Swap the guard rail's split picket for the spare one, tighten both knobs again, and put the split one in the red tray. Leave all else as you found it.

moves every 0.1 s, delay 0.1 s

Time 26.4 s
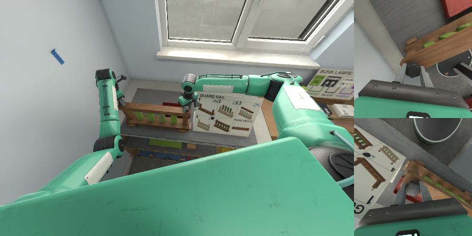C557 R515657369500600500420500440036e602582340 L406657383500600500573500432036e427627295

hold
hold
R500498499500500500519 L499498498500500500519
hold
hold
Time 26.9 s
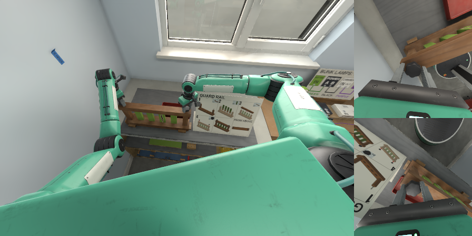C557 R516657370500600500421500439050e602582340 L406657383500600500575500434054e427627295

R499499499500500499500
R499500499500504499500 L500499499500505500500
R499500499500522500500 L500499499500523500500
R500499498500542500500e500504499 L500499499500543500500
R500499498500551500500 L499499498500551500500
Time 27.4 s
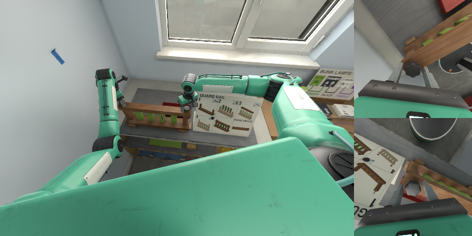C557 R515657370500600500409500458055e602583340 L406657383500600500557500418055e426626295

R499499499500553500500 L500499498500553499500
R500499499500553499500 L500499499500553499500
R500499499500553499500 L500499500500553499500e475493499
R499499499500553500500 L499499499501553499500
R499499499501554500500e498507498 L499499498501553500500
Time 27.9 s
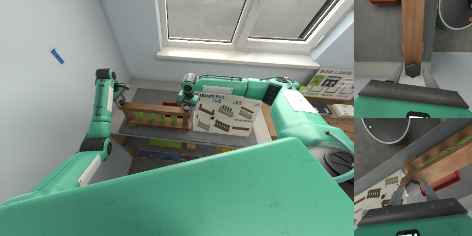C557 R516656370500600499416501554055e602586338 L406656383500600500461500408055e414625293

R500499498500554500500 L500499498500553500500
R500499498500552500500 L500499499500553500500
R500500499500552499500 L500499499500553499500
R499499499500553499500 L500499499500553499500
R500499499500554500500e498510497 L500500499500554500500
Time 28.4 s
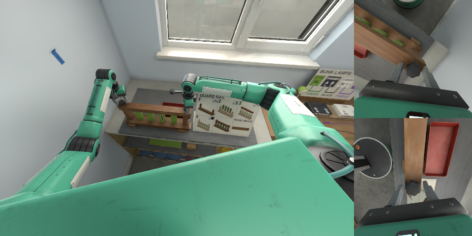C557 R515657370500600500490500600055e602592337 L406657383500600500404500473055e403622292

R500499499500554500500 L500499499500554500500
R500499499500553500500 L500498499500553499500
R500499499500553500500 L500499499500553499500
R500499498500553500500e497509497 L500499499501553500500
R500499499500553499500 L500499499501553500500
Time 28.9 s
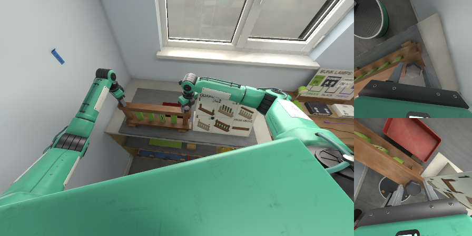C557 R515656370500600499580500561055e601598334 L406657383501600499426501568055e394616292

R500499499500554499500 L501499498500553500500
R500500499501554500500 L500499499500554500500
R500500499501554500500 L500499499500554499500
R500499498500553500500e495512495 L500499499500553499500
R500499499500554500500 L500499498500554500500
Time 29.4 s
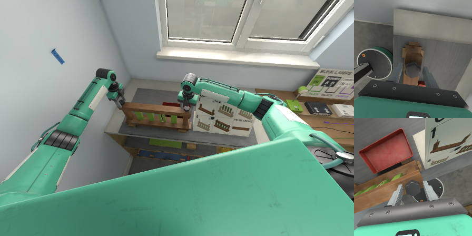C557 R515656370500600500590499456055e600604331 L406656384501600500527500596055e388610293

R500499499500553500500 L500499499501553500500
R500499499501553500500 L500499499501553499500
R500499499501550500500e493512495 L500499498500550499500
R500500499500531500500 L500498499500531500500
R501499499500511500500 L500499499500511500500
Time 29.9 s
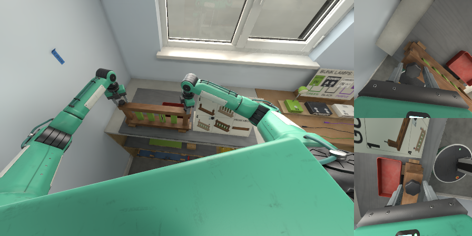C557 R515656370500600500517500401055e598611327 L406657384501600500594499534055e383605293

hold
R500499499
R500499499500500500460 L500499498500500500460
R500499499500500500460 L500499499500500500460
R500499499500500500460 L500499499500500500460
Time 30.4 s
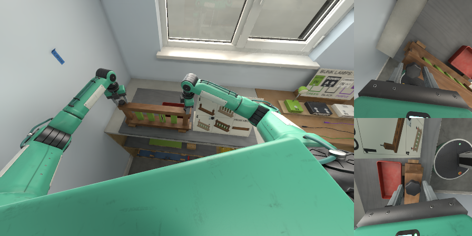C557 R515656370500600500513500401043e598612327 L406657383501600500595500531043e383604293

R500499499500500500464 L500499499500500500464
R500499499500496500500 L500499499501496500500
R500499499500477500500 L500498499500477500500
R500499499500457500500 L500498499500457500500
R500499499500448500500 L501498499500448500500
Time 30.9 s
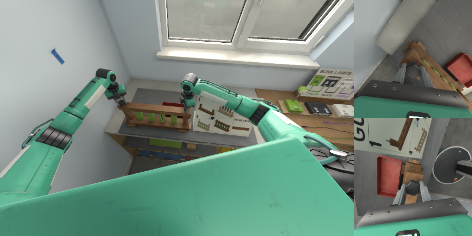C557 R515656370500600500536500407036e598611328 L406657384501600500585499552036e383605293

R500499499500448500500e503484509 L500498499500448500500
R500499499500447500500 L500498499500447501500
R500499499500446500500 L500498499500446500500
R500499499500447500500 L500498499500446500500
R500499499500447500500 L500498499499447500500
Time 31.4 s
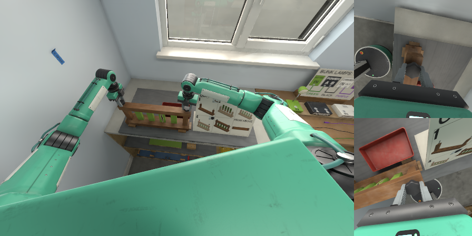C557 R515656370500600500598500480036e600603331 L406657384501600500502500600036e388611292

R500499499500447500500e501486507 L500498499500447500500
R500499498500447500500 L500498498500447500500
R500499499500447500500 L500498499499447500500
R500499498500446500500 L500498498499446500500
R500499498500446500500 L500497498500446500500
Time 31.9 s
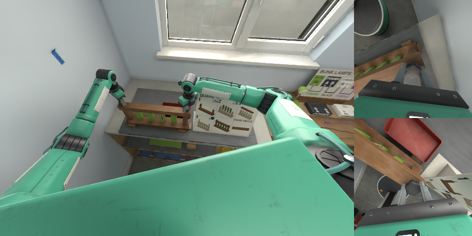C557 R516656370501600500570500572036e601597334 L406657383500600500417500555036e394617292

R500499498500447500500e499488506 L500497498499447499500
R500499498500446500500 L500497498500446499500
R500499498499446500500 L500497498500446499500
R500499498500447500500 L500497498500447499500
R500499498500446500500 L500497498500446499500
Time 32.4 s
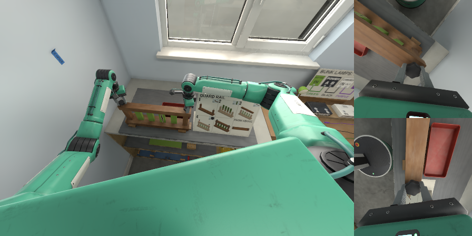C557 R516656370500600500477500597036e602591336 L406657383500600500409500460036e403622292

R500499498499446500500e497489506 L500497498500446499500
R500499498499447500500 L500497498500447499500
R500499498499446500500 L500497498500446499500
R500499498499447500500 L500497498500447499500
R500499497499447500500 L500497498500447499500
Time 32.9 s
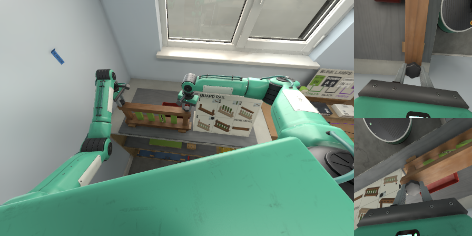C557 R516656370500600500405500532036e602586338 L406657383500600500485500401036e414626293

R500499497500446500500e497490505 L499497498500446500500e519498507
R500499497500447500500 L499497498500447500500
R500499498499451499500 L499497498500451500500
R500499498499469499500 L499497498500469500500
R500499498500489500500 L499497498500489500500
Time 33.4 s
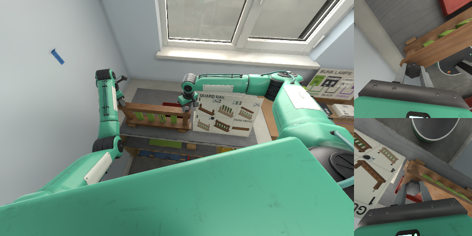C557 R515656370500600500418500442036e602581340 L406657383500600500572500430036e426627295

hold
hold
R500499498500500500519 L499497498500501500519
hold
hold
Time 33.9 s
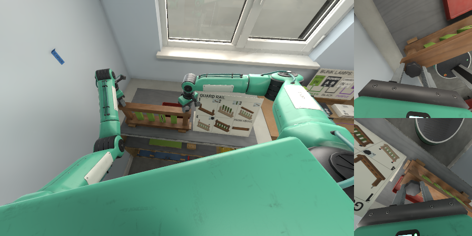C557 R515656370500600500421500439039e602581340 L406657383500600500575500433045e427627295

R500499499
R500499499500504500500 L500500500500504500500
R500499499500523500500 L500500500500522500500
R499499499500542499500 L500499499500542500500
R499499499500551500500 L500499498500552500500
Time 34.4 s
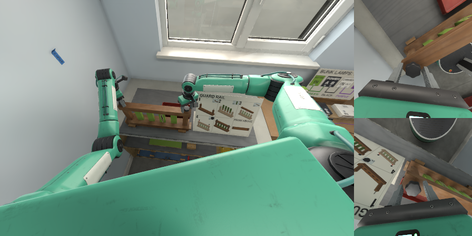C557 R516656370500600500409500459055e602582340 L406657383500600500557500418055e425626295

R499499499500553500500e498507499 L500499498500554499500e475496498
R500499499500553500500 L500499499500553499500
R499499499500554500500 L499499499500554500500
R500499499500553500500 L500499499501553500500
R500499499500554499500 L500499499500553499500
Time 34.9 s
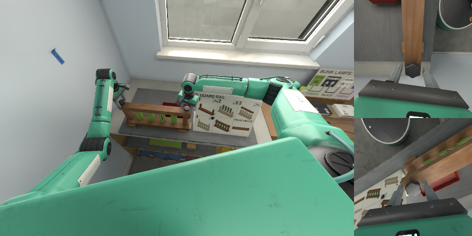C557 R516656370500600500416500554055e602586338 L406656383500600500461500408055e413625293

R500499498500554499500e497507499 L500499499500553499500
R499499499500554500500 L500499499500554499500
R499499499500553500500 L500499498500554500500
R500500499500553500500 L500498498501553500500
R500499499500553500500 L500499499501553499500
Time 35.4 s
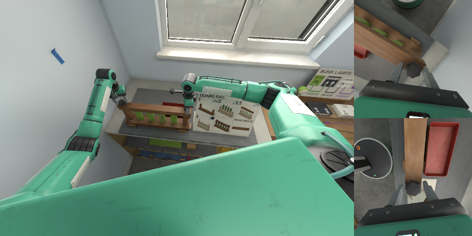C557 R515656370500600500501500600055e602591337 L406656383500600500401500484055e403621292

R500499498500553500500 L500499499500553500500
R500499499500554499500e496508498 L500499499500554500500
R500500499500553499500 L500499499500553500500
R500500499500553500500 L500499499500553500500
R500499499501554500500 L500499499500553500500
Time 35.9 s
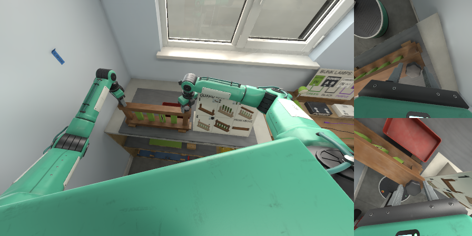C557 R515656370500600499585500552055e601597335 L406656384500600500434500575055e394616292

R500499499501553500500 L500499498500553499500
R500499499500552500500e495511496 L499498499500553499500
R500500499500554500500 L500499499500554500500
R500499499500553500500 L500499499501553500500
R500500499500553500500 L500499498500553499500
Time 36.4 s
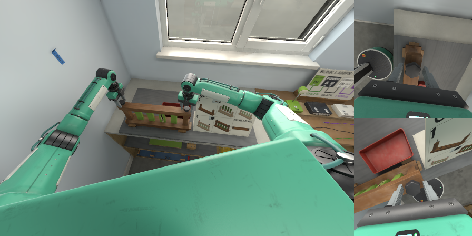C557 R516657370500600500590500456055e600604331 L406657384500600500528500596055e388610293

R500499499500553500500e494512495 L500498499500553499500
R500499499500554500500 L500499499501554500500
R500499499500550500500 L501500498501550500500
R500500498501531499500 L500498499500531500500
R500499499501511499500 L500498499500511500500
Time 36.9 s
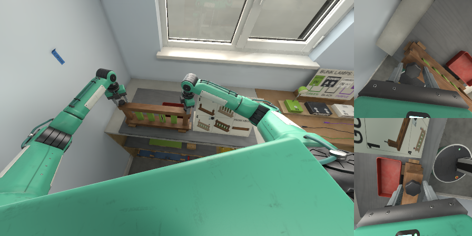C557 R515657370500600499517499401055e598611327 L406657384500600500594500535055e383605293

R500499499
R500499499500500500500
hold
R500499499500500500460 L500499499500500500460
R500499499500500500460 L500499499500500500460
R500499499500500500460 L500499499500500500460
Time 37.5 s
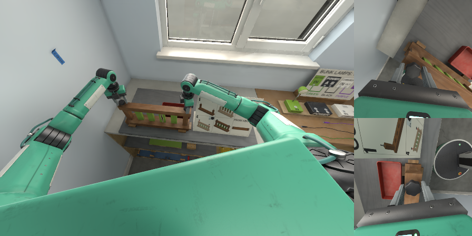C557 R515657370501600500513500401045e597612327 L406657384500600500595500531047e383604293

R500499499500500500490 L501499498500500500490
R500499499500488501490 L501499498500488500490
R500499499500466501490e503489507 L501499498500467500490
R500499499500451500500 L501499498500452500500
R500499499500447500500 L501499498500447500500
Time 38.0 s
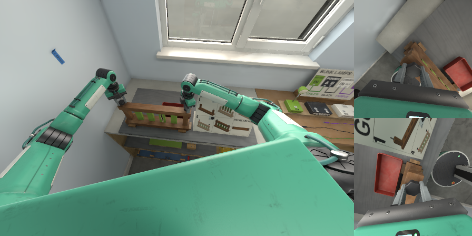C557 R515656370501600500544500410036e598610328 L406656384500600500581500559036e384606293

R500499499500446500500 L501498498500445500500
R500499499500446500500e502484509 L501498498500445500500
R500499499500446500500 L501498498500446500500
R500499499500446500500 L501498498500446500500
R500499499500447500500 L501498499500446500500
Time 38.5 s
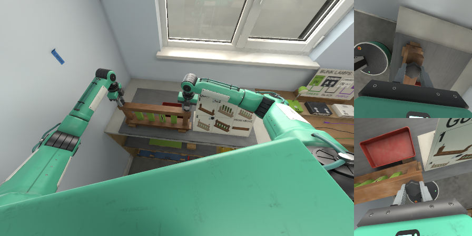C557 R516656370501600500599499490036e601602332 L406656383500600500492500600036e388611292

R500499499499447500500 L501498499500447500500
R500499499499446500500e499487507 L501498498500446500500
R499499499500446500500 L501498498500445499500
R499499499500447500500 L501498498500446499500
R499499499500447500500 L501498498500446500500
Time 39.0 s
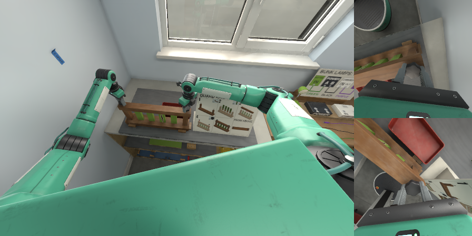C557 R516657370500600500562500579036e602596335 L406657383500600500412500547036e395617292

R499499498500447500500 L500498499500447499500
R499499498500447500500e497488507 L500498498500447499500
R499499498500446500500 L500497498500446500500
R499499498500447500500 L500497498500447499500
R499499498500447500500 L500497498500447499500
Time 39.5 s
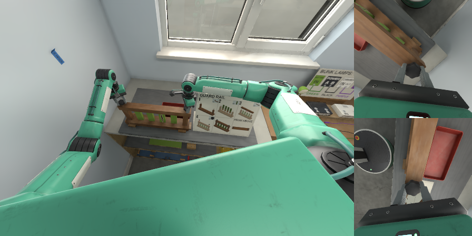C557 R516656370500600500466500594036e602590337 L406656383500600500413500450036e404622292

R499499498500447500500 L500497498500447499500e518502505
R500499498500447500500 L500497498500446499500
R500499498500446500500 L500497498500446499500
R500499498500446500500e497490505 L499497498500446500500
R500499498500447500500 L499497498500447500500
